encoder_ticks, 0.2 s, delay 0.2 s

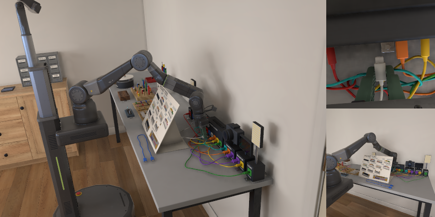R joints 31 72 44 6 55 -30, 661 -416 848, 18 -1 -98, -7 -100 0, 16. Torso joints 513. Base. Camera -18 -1761 1619, 29 88 -37, 94 -34 -7
2401,2863,2551,2113,2673,1709,16,513,0,0,2048

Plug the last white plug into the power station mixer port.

2397,2874,2528,2126,2670,1707,0,513,0,0,2048
